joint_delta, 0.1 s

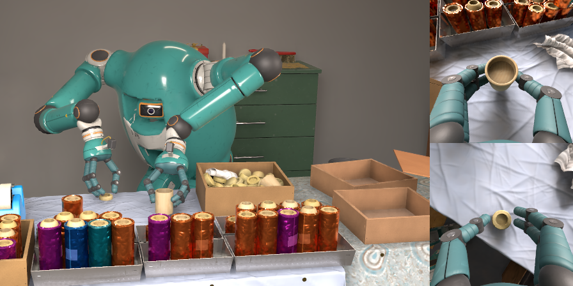R joints 93 17 -49 84 57 -81 77, 525 169 27, 15 44 -88, 99 -9 12, 40, tips 0 -28 144, 12 29 146, -12 29 146. L joints -45 127 50 122 -150 60 25, 555 395 56, 70 31 -64, 41 -91 0, 39, tips 0 28 145, 12 -27 146, -12 -28 146. Torso joints 339. Camera 1896 1409 644, -81 -52 -25, -55 84 2

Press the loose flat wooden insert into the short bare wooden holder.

R495498497497495507498499t500501501i500498501m500498501 L528450492530483444422485t500468487i500523492m500525492
